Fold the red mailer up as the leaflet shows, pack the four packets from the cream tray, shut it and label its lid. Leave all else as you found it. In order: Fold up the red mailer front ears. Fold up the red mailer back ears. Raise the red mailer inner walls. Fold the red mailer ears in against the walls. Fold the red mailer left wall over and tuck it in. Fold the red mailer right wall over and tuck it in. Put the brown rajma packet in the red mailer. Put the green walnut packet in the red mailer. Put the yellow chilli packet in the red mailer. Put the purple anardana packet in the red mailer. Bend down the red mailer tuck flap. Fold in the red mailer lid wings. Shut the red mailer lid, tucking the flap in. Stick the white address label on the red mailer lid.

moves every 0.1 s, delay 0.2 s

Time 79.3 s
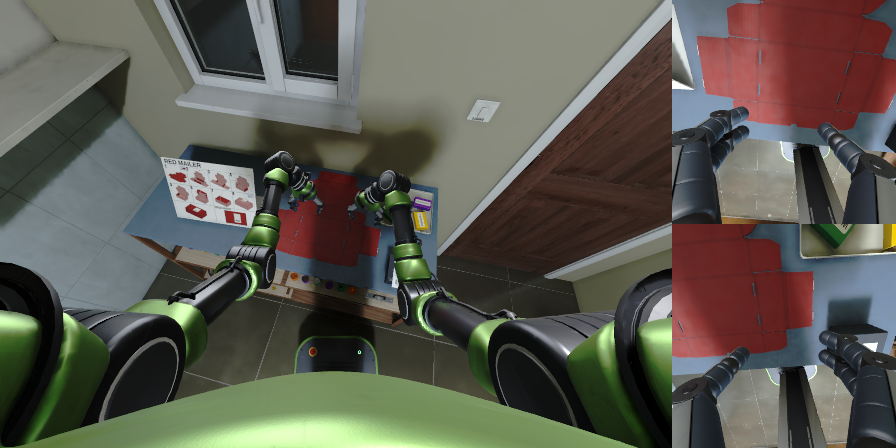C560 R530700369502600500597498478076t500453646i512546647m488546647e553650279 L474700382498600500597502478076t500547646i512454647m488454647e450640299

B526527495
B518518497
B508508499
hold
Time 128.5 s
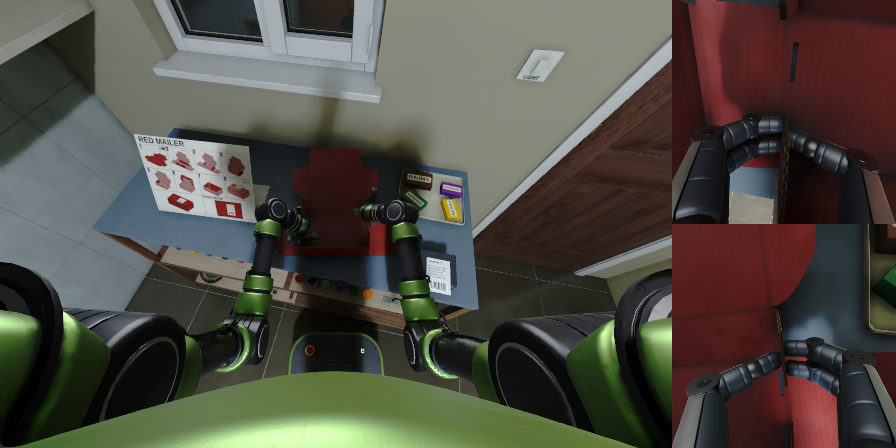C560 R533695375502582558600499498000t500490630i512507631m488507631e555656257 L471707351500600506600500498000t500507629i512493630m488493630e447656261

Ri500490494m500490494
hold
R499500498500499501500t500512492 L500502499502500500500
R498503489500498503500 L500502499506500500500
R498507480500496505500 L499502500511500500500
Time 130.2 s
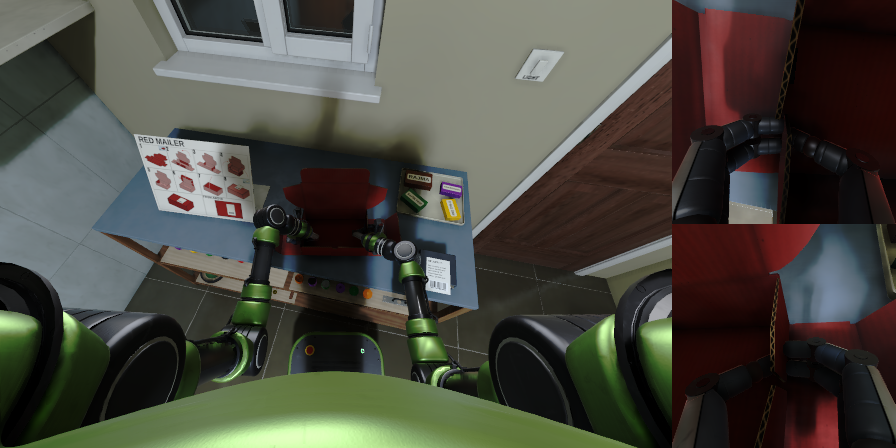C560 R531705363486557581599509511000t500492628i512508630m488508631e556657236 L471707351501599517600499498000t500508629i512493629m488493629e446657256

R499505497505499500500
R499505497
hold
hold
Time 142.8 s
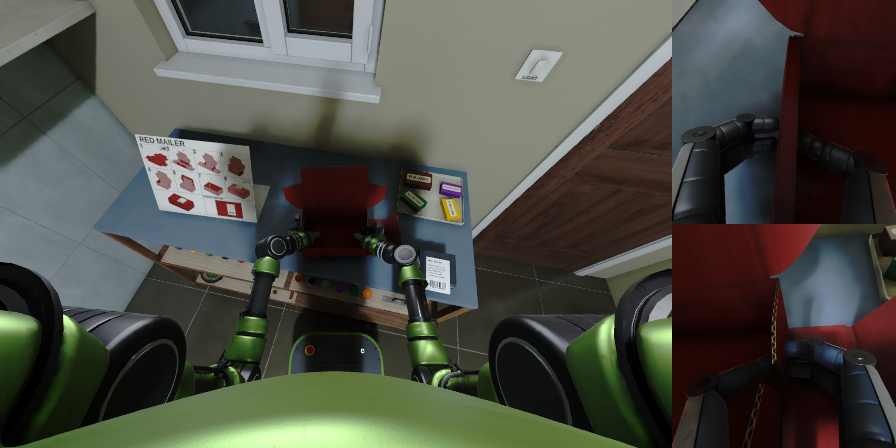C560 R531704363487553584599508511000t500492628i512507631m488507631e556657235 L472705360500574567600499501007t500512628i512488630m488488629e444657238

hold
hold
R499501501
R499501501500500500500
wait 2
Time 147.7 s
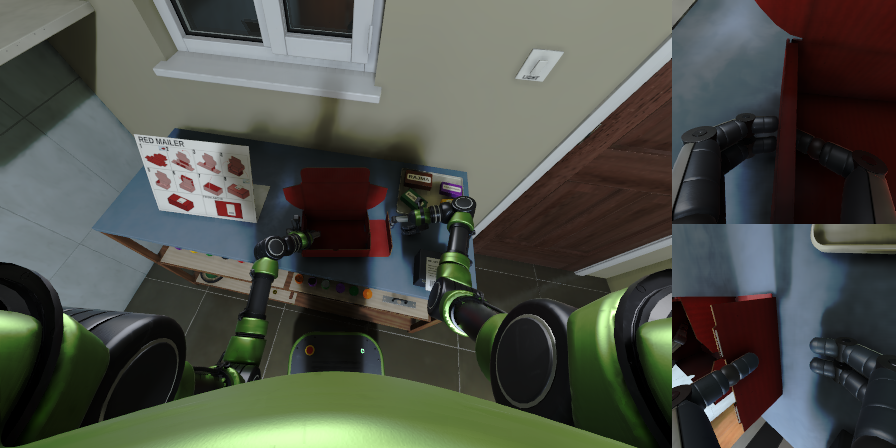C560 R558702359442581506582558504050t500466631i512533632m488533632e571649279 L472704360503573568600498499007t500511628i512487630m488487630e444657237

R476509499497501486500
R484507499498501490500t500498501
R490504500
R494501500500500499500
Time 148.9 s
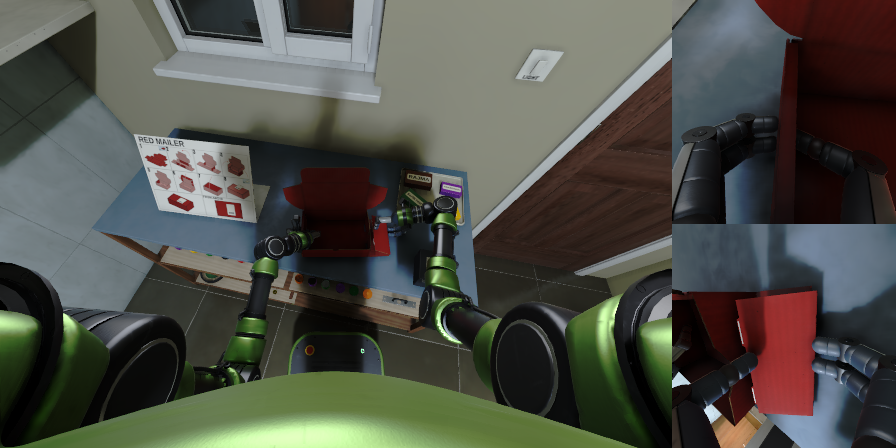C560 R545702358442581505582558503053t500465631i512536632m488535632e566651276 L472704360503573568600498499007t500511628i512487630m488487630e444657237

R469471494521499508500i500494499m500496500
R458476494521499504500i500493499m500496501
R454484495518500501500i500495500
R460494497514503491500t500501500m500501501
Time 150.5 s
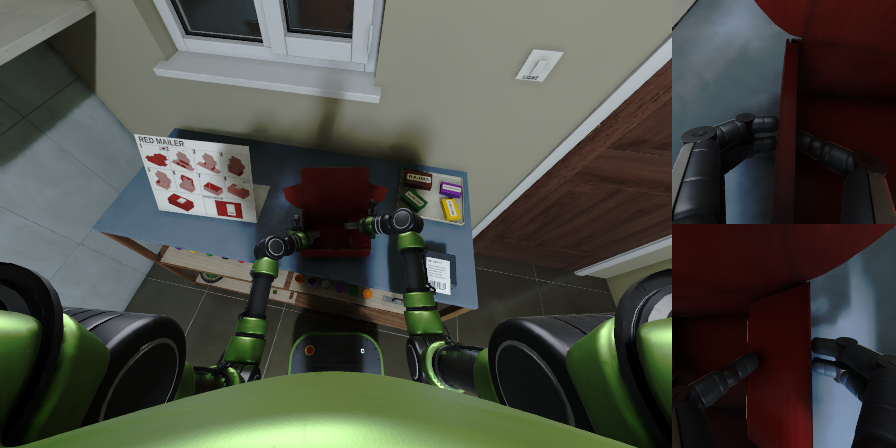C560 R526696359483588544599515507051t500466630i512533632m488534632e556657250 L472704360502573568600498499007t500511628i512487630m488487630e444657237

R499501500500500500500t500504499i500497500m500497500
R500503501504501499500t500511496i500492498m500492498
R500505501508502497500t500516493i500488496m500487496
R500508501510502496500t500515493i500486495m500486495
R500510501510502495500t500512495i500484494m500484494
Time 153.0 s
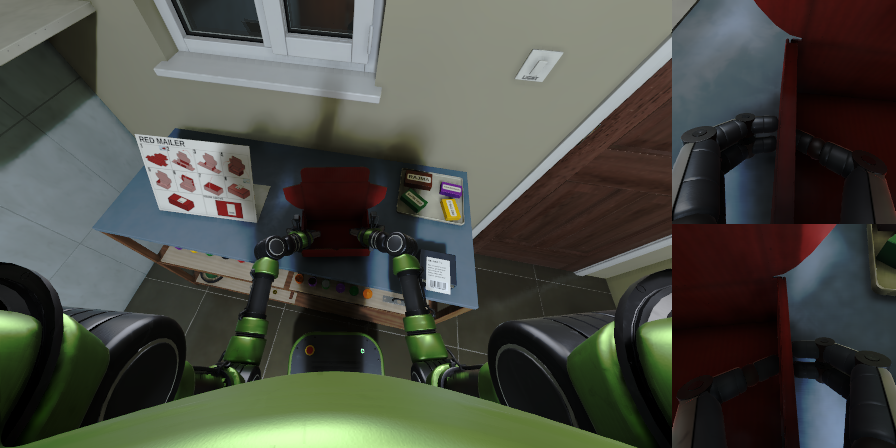C560 R531701361498573568600501501008t500490623i512514628m488514628e557657238 L472704361502573568600498499007t500511628i512487631m488487631e445657238

R501514500501500500500
R502515500502500500500
R502516500502500501500t500507498i500491497m500491497
R502515500502500501500
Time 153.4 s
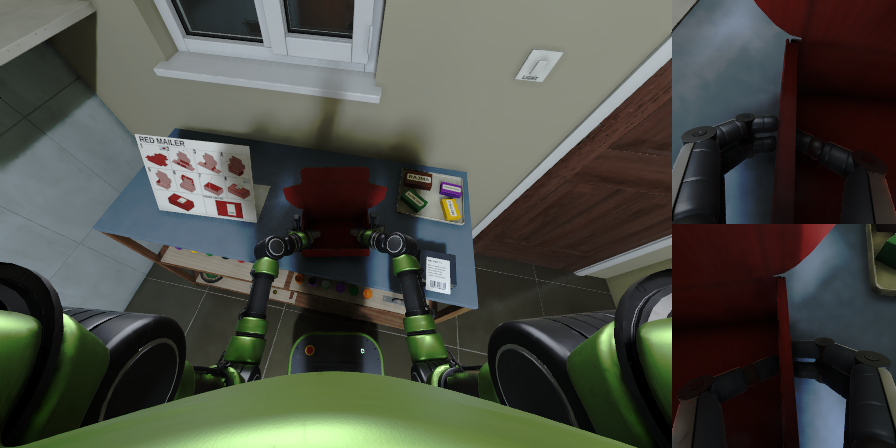C560 R531702361499573569600501501007t500490623i512514628m488514628e557657237 L472704361502573568600498499007t500511628i512487631m488487631e445657238

R501515500
R501516500
R501517500
hold
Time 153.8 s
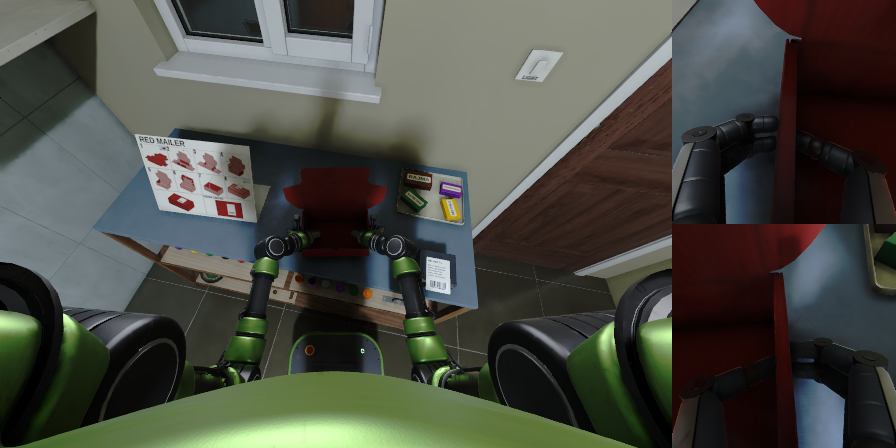C560 R531703361499571571600501500004t500491623i512512628m488513628e557657237 L472704361502573568600498499007t500511628i512487631m488487631e445657238

R501516500501499501500t500507498i500491497m500491497
hold
hold
hold
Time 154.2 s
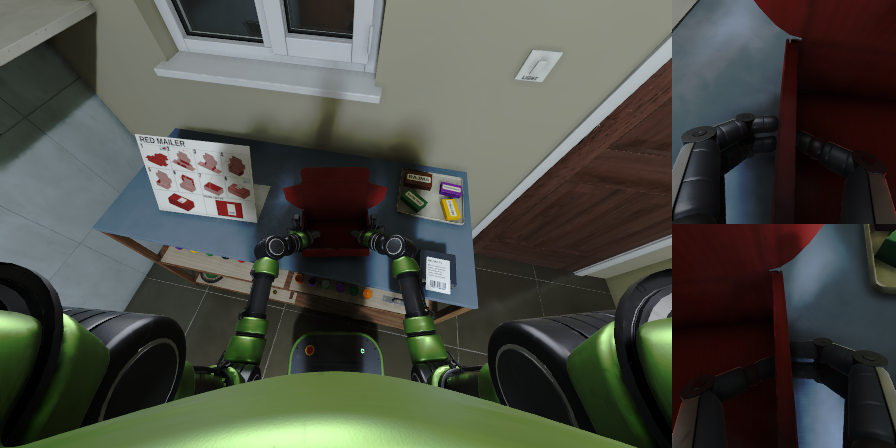C560 R531703361499571570600501500004t500491624i512512628m488512628e557657237 L472704361502573568600498499007t500511628i512487631m488487631e445657238

R500517500501500500500t500506498i500492497m500492497
R500518500501501499500t500503500i500495499m500495499
Rt500501501i500496499m500496499
R500519500t500500502i500498500m500498500
R500518501t500499501
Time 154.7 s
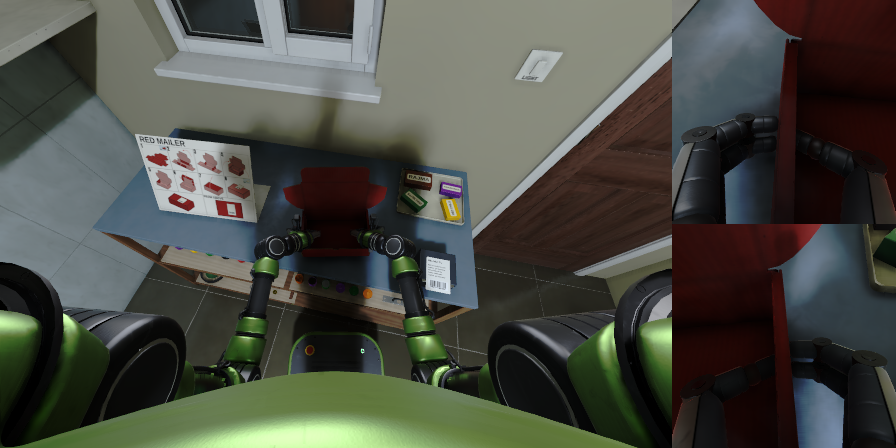C560 R531704361501572569600500499004t500491625i512512628m488512628e557657237 L472704361502573568600498499007t500511628i512487631m488487631e445657238

R500517501t500499501i500499500m500499500
R499517501504499500500t500499501i500499501
R499516501i500500501m500500501
Rt500499501
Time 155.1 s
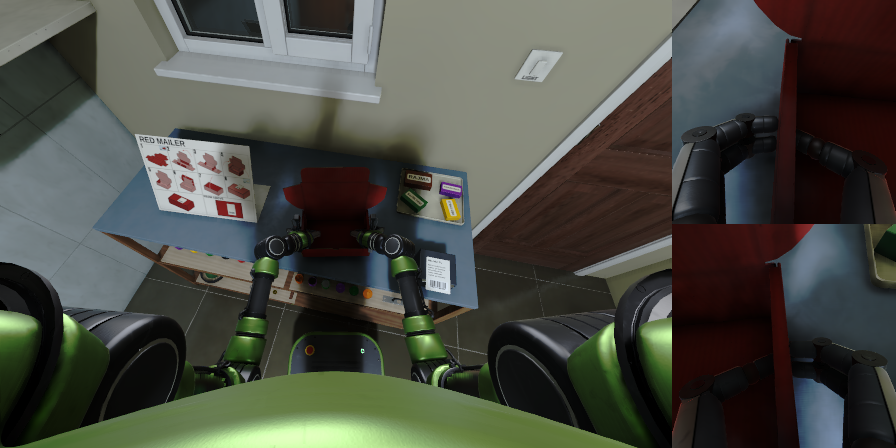C560 R531705361501573568600500498007t500489627i512512629m488512629e557657238 L472704361502573568600498499007t500511628i512487631m488487631e445657238

Rt500500501i500499500m500499501
hold
hold
R500507501503500500500t500503499i500497499m500497499 L501504500502501499500t500497499i500504498m500504498
R500501501501500500500t500506496i500494497m500494497 L501500500500500499500t500494497i500506497m500506497
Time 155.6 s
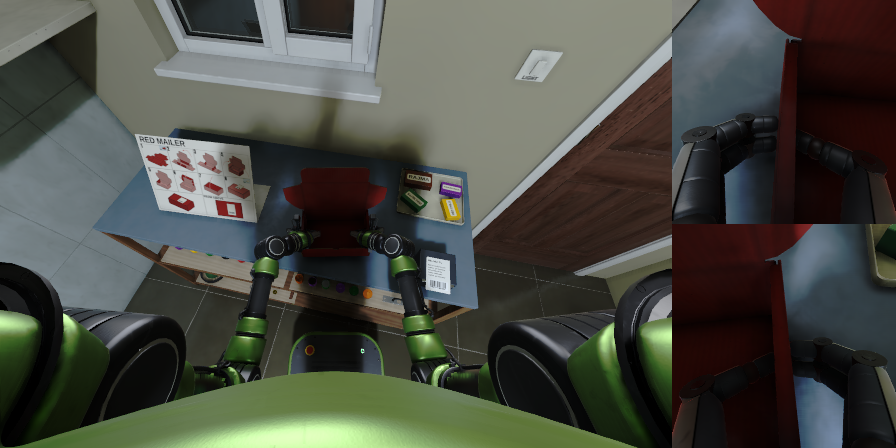C560 R531705361502574567600499498008t500488628i512513630m488513630e557657238 L472704361502573568600498499007t500511628i512487631m488487631e445657238

R499499501t500507496i500494497m500494497 L501499500t500493496i500507496m500507496
Rt500507496i500493497m500493497 L501498501502501500500t500493496i500508496m500508496
R501498500503505500500 L504498510502506500500
R504499499502510500500 L506498520502511500500
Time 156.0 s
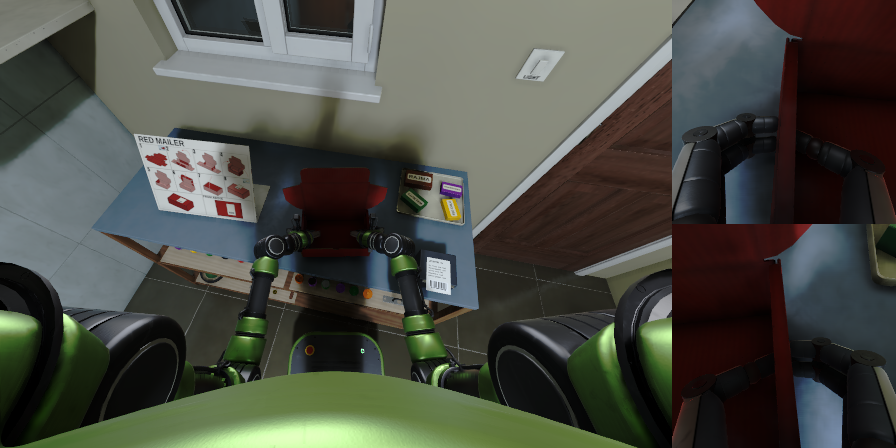C560 R531705360502575566600499498005t500490627i512512629m488512630e557657237 L472704360502574567600497499005t500510628i512488630m488487630e445657237

R506500499502515500500 L509499529502515499500
R507500499501518500500 L511500533501517499500
R505500499501519501500 L512500535501518499500
R504500499501517501500 L512499533501517500500
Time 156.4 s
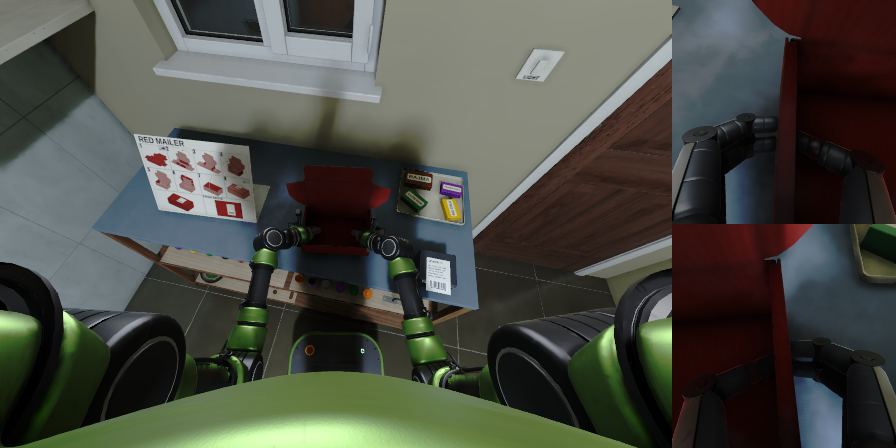C560 R533704360509574567599499488005t500490627i512512630m488512630e557657235 L474704366510573567599498488005t500509628i512488630m488488630e445657243

L509499523501513500500
R501500499501506500500
L503500505
hold
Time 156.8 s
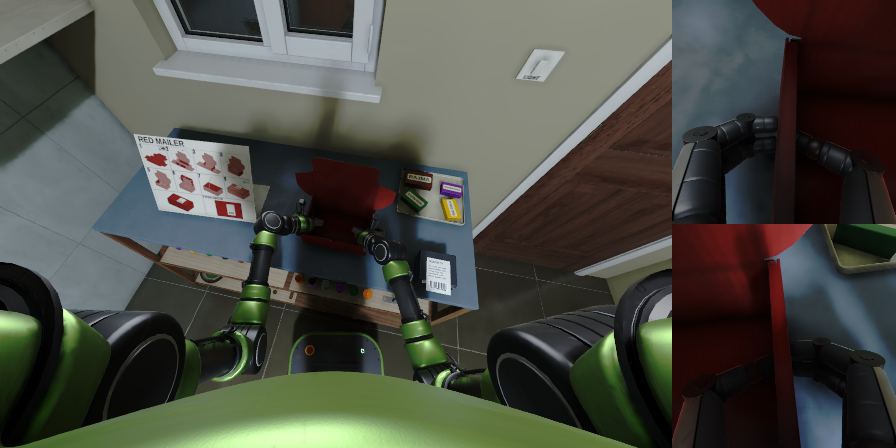C560 R535704359520574565596499472005t500490627i512512630m488512630e558657234 L478704375521573565596498472005t500509628i512488630m488488630e446656256

hold
hold
R499499500t500504498i500495498m500495497 L501498499t500495497i500506497m500506497
R500497501t500501499i500498499m500498499 L501497499t500498499i500502499m500502499
Rt500499500i500501500m500501500 L501497499t500501500i500499500m500499500
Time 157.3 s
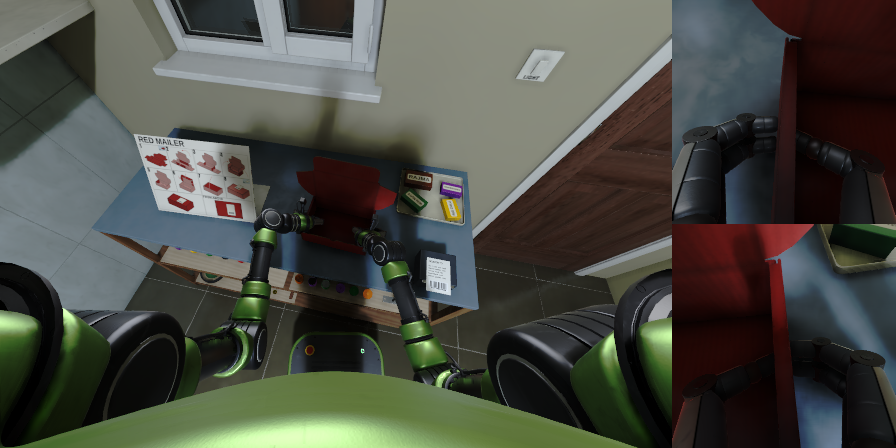C560 R535704359521573565596499471005t500490627i512512630m488512630e558657233 L478704376522573565595498470005t500509628i512488630m488488630e446656259

R500496500t500498500i500502500m500502500 L501496498t500502500i500498500m500498500
R498487495t500497500i500503500m500503500 L499486493t500504500i500497500m500497500
R497476489t500496500i500504500m500504500 L496473488t500504500i500496500m500496500
R495464483t500487501i500512500m500512500 L493460482500500500500t500513501i500488500m500488500
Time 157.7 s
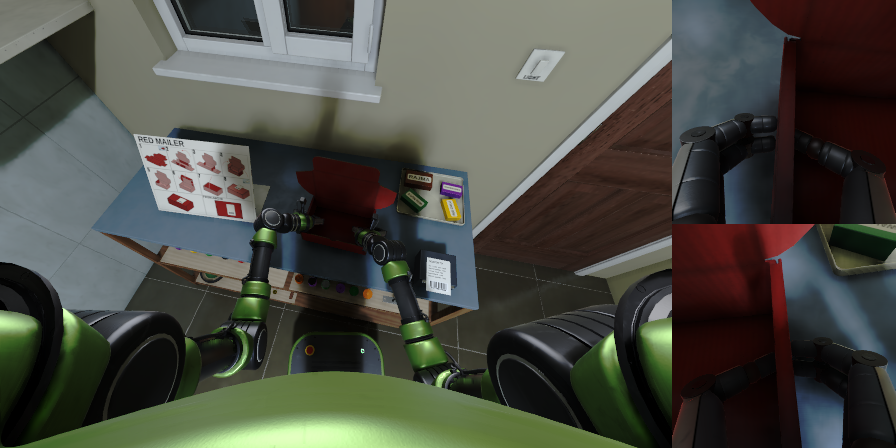C560 R535703359521573565596499471008t500488628i512514630m488514631e558657233 L478703376522573565595498470008t500511628i512486631m488486631e446656258

R496456479t500479504i500519504m500519503 L489453479498501501500t500521503i500481503m500482503
R499451475496500501500t500482504i500516503 L477456478493503504500t500519504i500485503
R505450472491500502500 L463463480487505508500
R514451467484500505500 L448475484481507512500t500505502
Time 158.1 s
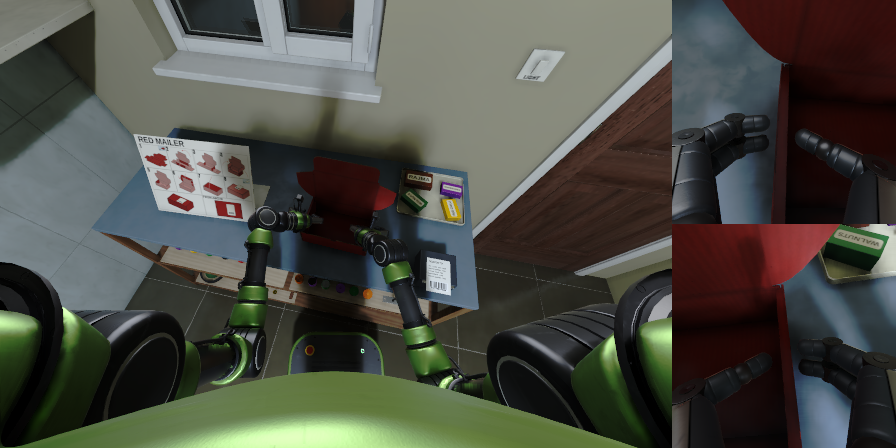C560 R533694355520573565596499471031t500476630i512525631m488525632e559656230 L476693371522573565595497470032t500523629i512475631m488475632e446657254

R522454465479499506500 L439485487477508515500
R523460466478499507500 L441492489479507514500
R521468471481499506500t500499500 L449495491483504512500
R515479479487500504500 L466497493489502508500
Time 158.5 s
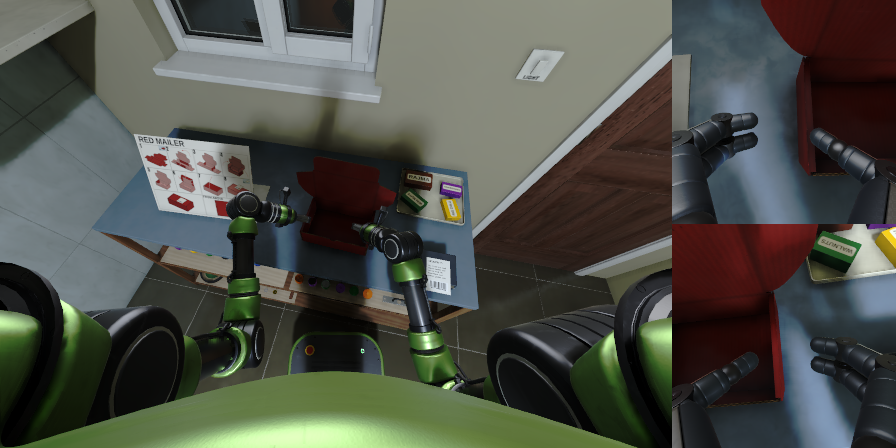C560 R536679346517582555596500471052t500466632i512534633m488534634e559656229 L463684366518584551593502464052t500535633i512466634m488466634e444656260

L481498495
R504495494496500500500
hold
hold
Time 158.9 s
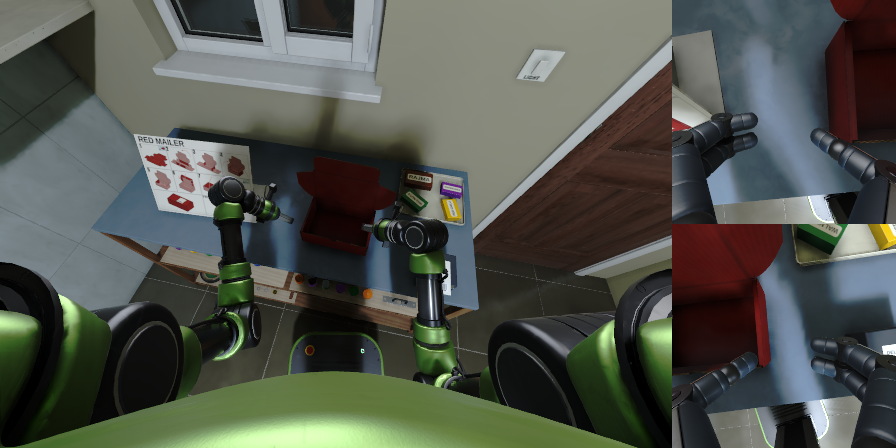C560 R541671338511591541596501472052t500465632i512534633m488534634e557656232 L450683363511592537591506460052t500535633i512466634m488466634e442654268

hold
Rt500499501i500501501
Rt500494505i500505505m500505505
Rt500482512i500517512m500517512
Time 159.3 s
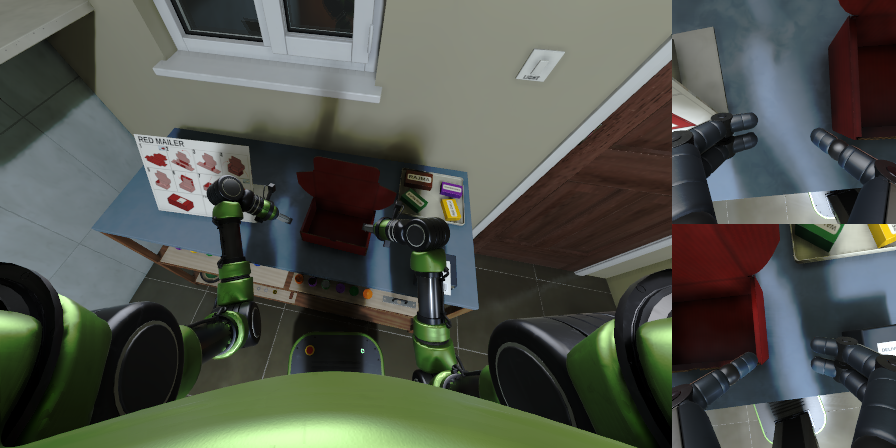C560 R542670338512591539596500472053t500465632i512534633m488534634e557657233 L449683363510593536591506460052t500536633i512466634m488466634e442654268

Rt500470513i500527513m500527513
Rt500469508i500531508m500531508
Rt500481502i500519502m500519502
Rt500490499i500511499m500511499
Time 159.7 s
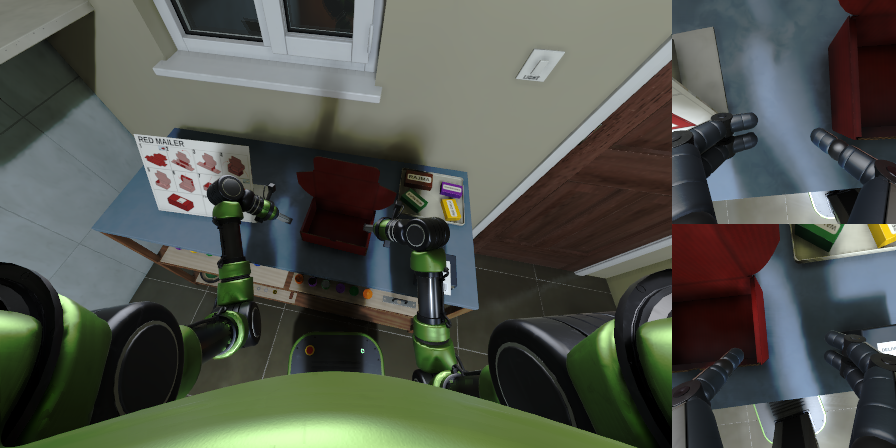C560 R542670338512591539596500472100t500440646i512557647m488557647e557657233 L449683363510593536591506460052t500536633i512466634m488466634e442654268

hold
hold
hold
B499500506
B498499516
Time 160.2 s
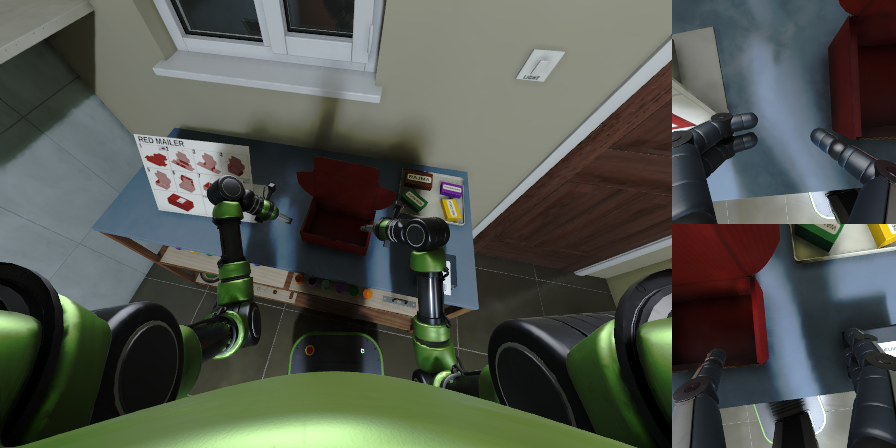C560 R542670338512591539596500472126t500425645i512573647m488573647e557657233 L449683363510593536591506460052t500536633i512466634m488466634e442654268

L500499499 B497498528
B496498539
B494497549
R500500499 B493497557
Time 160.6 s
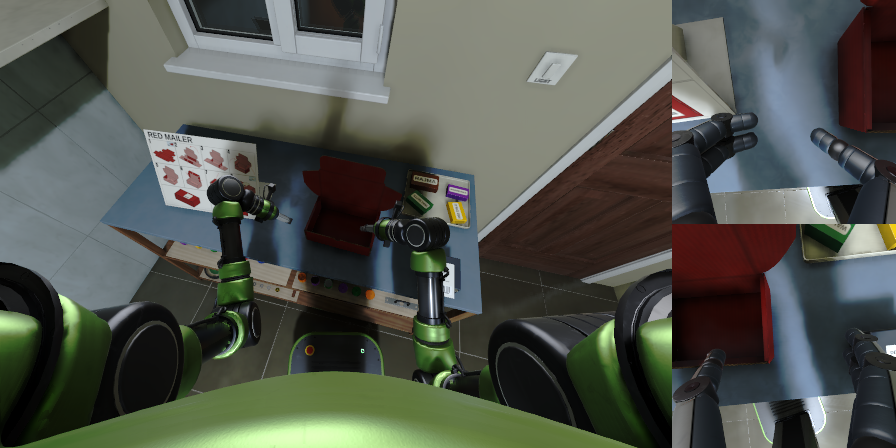C560 R542670337512591539596500472126t500425645i512573647m488573647e557657233 L449683363510593536591506460052t500536633i512466634m488466634e442654268

B493496565
B493496571
B492495575
B491495577
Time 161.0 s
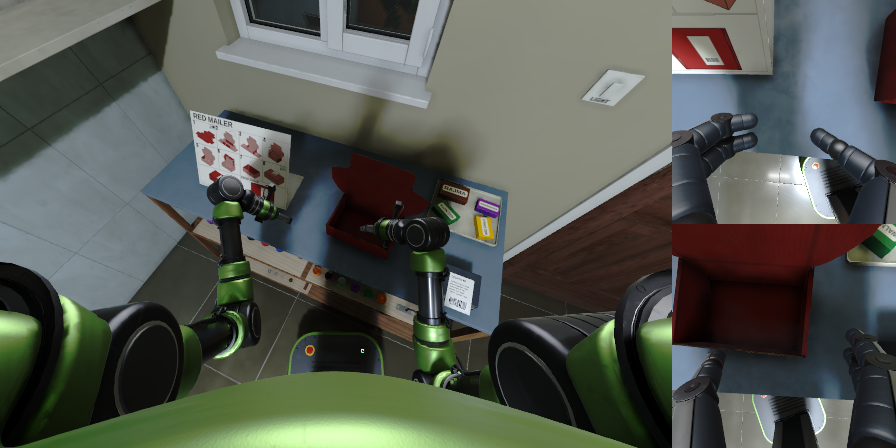C560 R542671338512591539596500472126t500425645i512573647m488573647e557657233 L449683363510593536591506460052t500536633i512466634m488466634e442654268

B491495578
B491496577
B492496574
B492496569
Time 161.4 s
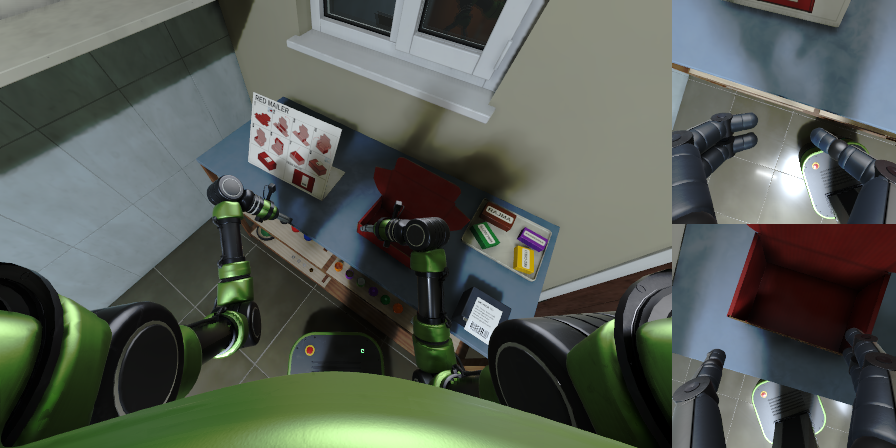C560 R542671338512591539596499472126t500425645i512573647m488573647e557657233 L449683363510593536591506460052t500536633i512466634m488466634e442654268

B493496563
B494497555
B495497546
B496498536
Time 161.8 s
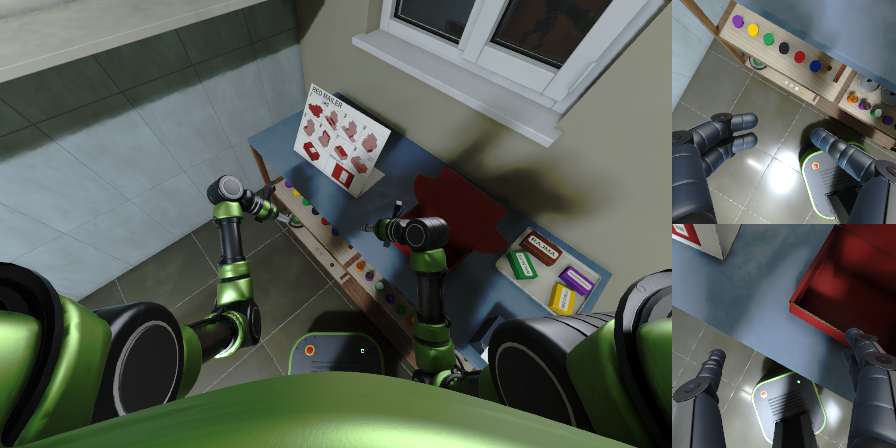C560 R542671338512591539596499472126t500425645i512573647m488573647e557657233 L449683363510593536591506460052t500536633i512466634m488466634e442654268

B497498525
B498499513
hold
hold
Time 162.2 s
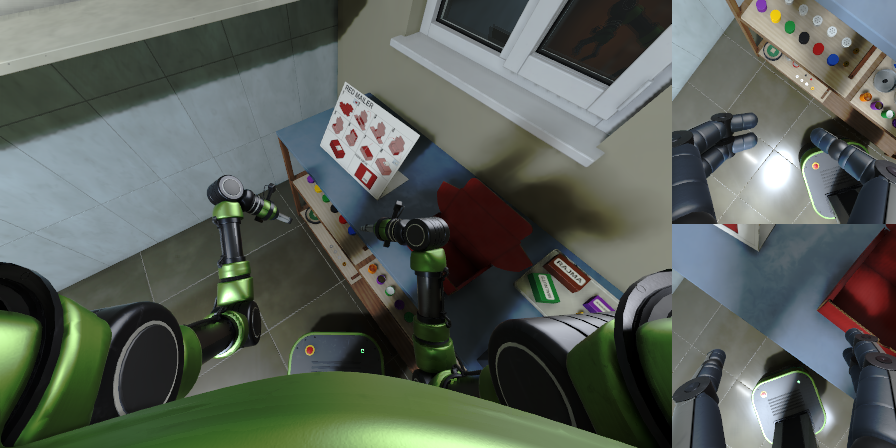C560 R542671338512591539596499472126t500425645i512573647m488573647e557657233 L449683363510593537591506460052t500536633i512466634m488466634e442654268

hold
hold
R500499499
R500494499e500495501 L500494499e500495500
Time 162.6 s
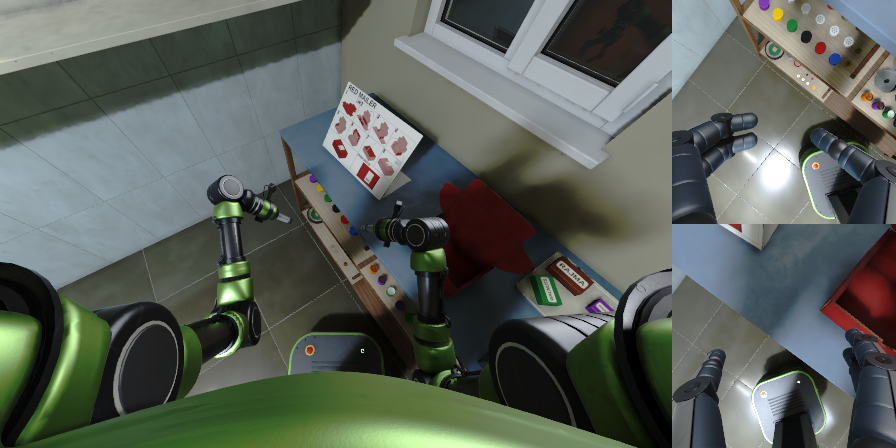C560 R542671338512591539596499472126t500425645i512573647m488573647e557657233 L449683363510593536591506460052t500536633i512466634m488466634e442654268

R500487499e500488501 L500487499e500488501
R500482499e500482501 L500481499e500482501
R500482499e500482500 L500482499e500482500
hold
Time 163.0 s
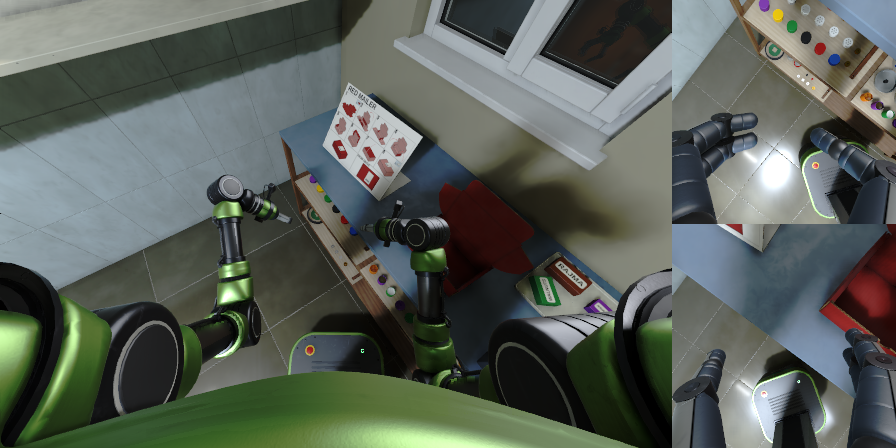C560 R542670338512591539596500472126t500425645i512573647m488573647e557657233 L449682363510593536591506460052t500536633i512466634m488466634e442655268

hold
hold
hold
R516502496499505500500
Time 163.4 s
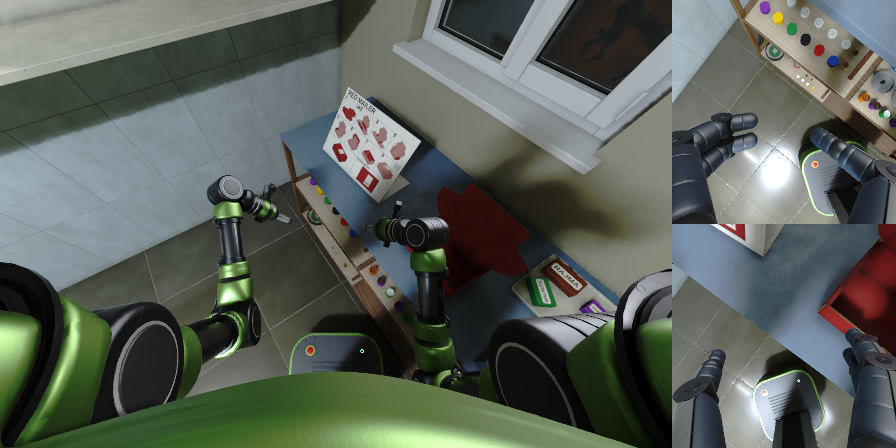C560 R542671338512591539596500472126t500425645i512573647m488573647e557657233 L449683363510593536591506460052t500536633i512466634m488466634e442654268

R534505492498510499500
R554509488498516498500
R566511485497519498500
R573512484497522497500
R577513483496523497500
